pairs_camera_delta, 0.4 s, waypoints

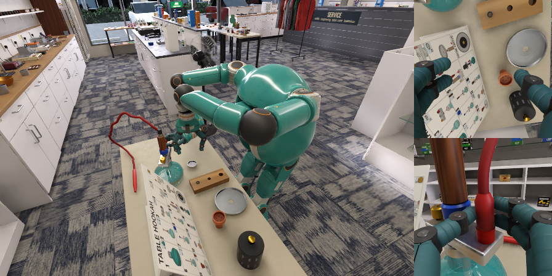R -213 28 1033, -78 33 -53, -62 -43 65, 15, tips 0 -14 145, 12 18 147, -12 18 146. L -69 43 815, 3 82 57, 100 -8 5, 74, tips 0 46 146, 12 -45 146, -12 -45 147. Base. Camera 818, -4 -81 -58

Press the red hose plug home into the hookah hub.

R: position x=+1 y=-3 z=-1 rotation rx=+1.1 ry=+0.4 rz=-1.1 grip=-15 thumb thumb_x=+0 thumb_y=+34 thumb_z=-21 index index_x=+0 index_y=-28 index_z=-13 middle middle_x=+0 middle_y=-28 middle_z=-13 | L: position x=-1 y=+0 z=+0 grip=+1 thumb thumb_x=+0 thumb_y=+0 thumb_z=+0 index index_x=+0 index_y=+0 index_z=+0 middle middle_x=+0 middle_y=+0 middle_z=+0 | base forward=-1 left=+0 turn_left=+0.0
